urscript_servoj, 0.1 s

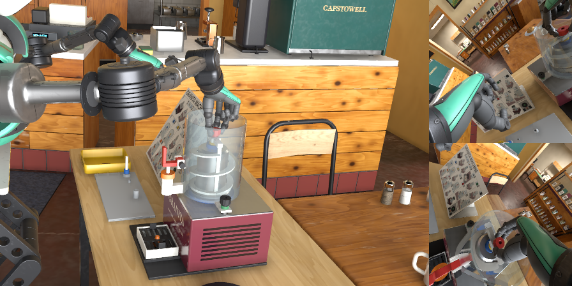R joints 103 35 -97 91 -93 54 -160, 559 -36 338, 0 -1 -100, 78 63 -1, 21, tips 15 30 125, 24 65 126, 6 67 126, -10 40 66, -21 39 60. L joints 48 65 -33 133 51 -86 52, 453 222 360, 13 -1 -99, -99 0 -13, 30, tips 16 -16 107, 16 -78 107, 6 -43 75, -10 -40 66, -21 -39 60. Torso joints 332. Base. Camera 117 -1238 790, 32 88 -36, 95 -32 8
servoj([1.8014, 0.6088, -1.7002, 1.5813, -1.6301, 0.9382, -2.7885]) # right
rq_move(198) # right
set_thumb([0.015, 0.030, 0.125]) # right
set_index([0.024, 0.065, 0.126]) # right
set_middle([0.006, 0.067, 0.126]) # right
set_ring([-0.010, 0.040, 0.066]) # right
set_little([-0.021, 0.039, 0.060]) # right
servoj([0.8294, 1.1369, -0.5677, 2.3153, 0.8840, -1.4978, 0.9035]) # left
rq_move(176) # left
set_thumb([0.016, -0.016, 0.107]) # left
set_index([0.016, -0.078, 0.107]) # left
set_middle([0.006, -0.043, 0.075]) # left
set_ring([-0.010, -0.040, 0.066]) # left
set_little([-0.021, -0.039, 0.060]) # left
set_torso([0.332])
set_base([0.000, 0.000, 0.0000])

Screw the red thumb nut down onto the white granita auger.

servoj([1.8395, 0.5921, -1.7418, 1.6252, -1.7555, 0.9761, -2.5030]) # right
rq_move(241) # right
set_thumb([0.015, 0.038, 0.122]) # right
set_index([0.023, 0.062, 0.124]) # right
set_middle([0.006, 0.062, 0.124]) # right
set_ring([-0.010, 0.040, 0.063]) # right
set_little([-0.021, 0.039, 0.058]) # right
servoj([0.8285, 1.1383, -0.5667, 2.3162, 0.8849, -1.4971, 0.9038]) # left
rq_move(174) # left
set_middle([0.007, -0.044, 0.074]) # left
set_little([-0.021, -0.039, 0.059]) # left
